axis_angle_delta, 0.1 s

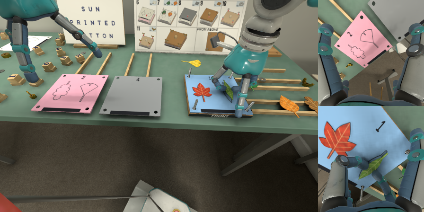R 470 -33 825, 0 0 -100, 33 -94 0, 14, tips 0 -15 111, 88 0 115, 0 12 111, -88 0 116. L 295 343 930, 0 1 -100, 39 -92 0, 126, tips 0 86 115, 85 0 115, 0 -86 115, -85 0 115. Base. Head 25 50. Camera 146 33 1074, 58 27 -77, 42 -91 0

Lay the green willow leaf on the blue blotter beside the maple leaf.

right position: 0.0 0.0 -0.7; rotation: 0.12 -0.05 -0.99 0.3; gripper: 1.0; thumb: 0.0 0.1 -0.1; index: 0.0 0.0 0.0; middle: 0.0 -0.2 -0.1; ring: -0.4 0.0 -0.4
left position: 0.0 0.0 0.0; thumb: 0.0 0.0 -0.1; index: 0.0 0.0 0.0; middle: 0.0 0.0 0.0; ring: 0.0 0.0 0.0
base: 0.0 0.0 0.0
head: -0.1 0.0
